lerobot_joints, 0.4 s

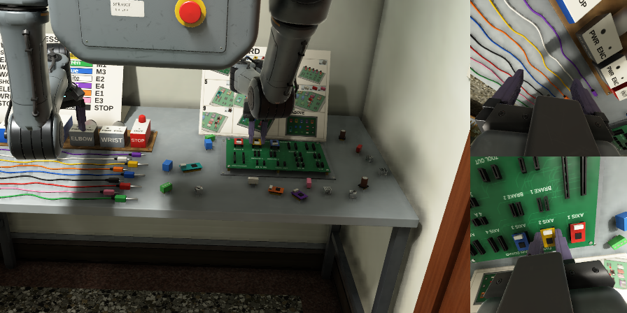R joints 22 -3 -11 64 59 -93 132, 504 -227 42, -9 0 -100, 0 100 0, 26. L joints -7 0 10 110 7 -103 23, 380 320 103, 0 0 -100, 64 -77 0, 94. Torso joints 519. Base. Camera -847 -104 696, 88 -4 -47, -1 -100 5
{"right_j1.pos": 21.9, "right_j2.pos": -2.9, "right_j3.pos": -11.0, "right_j4.pos": 64.3, "right_j5.pos": 59.1, "right_j6.pos": -93.0, "right_j7.pos": 132.3, "right_grip.pos": 27, "left_j1.pos": -7.2, "left_j2.pos": 0.3, "left_j3.pos": 9.6, "left_j4.pos": 109.9, "left_j5.pos": 7.2, "left_j6.pos": -103.0, "left_j7.pos": 23.2, "left_grip.pos": 100, "t1.pos": 518.8, "forward.pos": 0.0, "left.pos": 0.0, "turn_left.pos": 0.0}

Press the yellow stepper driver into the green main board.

{"right_j1.pos": 21.7, "right_j2.pos": -4.1, "right_j3.pos": -9.0, "right_j4.pos": 63.1, "right_j5.pos": 58.2, "right_j6.pos": -90.7, "right_j7.pos": 131.9, "right_grip.pos": 17, "left_j1.pos": -7.3, "left_j2.pos": 0.3, "left_j3.pos": 9.7, "left_j4.pos": 110.0, "left_j5.pos": 7.2, "left_j6.pos": -103.0, "left_j7.pos": 23.1, "left_grip.pos": 100, "t1.pos": 518.7, "forward.pos": 0.0, "left.pos": 0.1, "turn_left.pos": 0.0}
